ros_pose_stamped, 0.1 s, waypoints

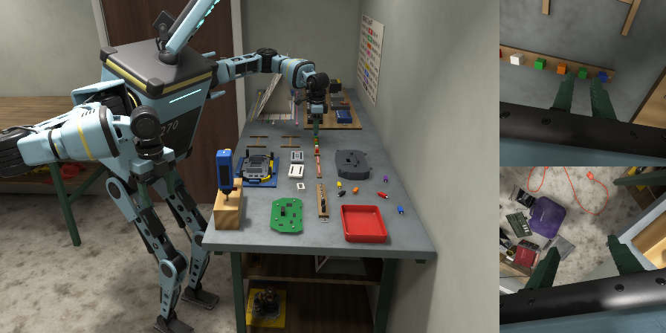R 352 -376 144, 1 0 -100, 17 99 0, 70. L 469 465 56, -1 0 -100, -41 91 0, 24. Base. Camera 1018 -986 650, -47 76 -44, 86 51 -4
right_pose: {position: {x: 0.3523, y: -0.3760, z: 0.1441}, orientation: {x: 0.085, y: 0.996, z: 0.002, w: 0.003}}
right_gripper: {position: 0.0700}
left_pose: {position: {x: 0.4694, y: 0.4653, z: 0.0560}, orientation: {x: 0.208, y: -0.978, z: -0.001, w: 0.003}}
left_gripper: {position: 0.0239}
base: {forward: 0.0000, left: 0.0000, turn_left: 0.000}

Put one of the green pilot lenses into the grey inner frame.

right_pose: {position: {x: 0.3529, y: -0.3753, z: 0.1449}, orientation: {x: 0.085, y: 0.996, z: 0.002, w: 0.003}}
left_pose: {position: {x: 0.4706, y: 0.4676, z: 0.0360}, orientation: {x: 0.211, y: -0.977, z: -0.003, w: -0.002}}
base: {forward: -0.0008, left: -0.0003, turn_left: 0.000}
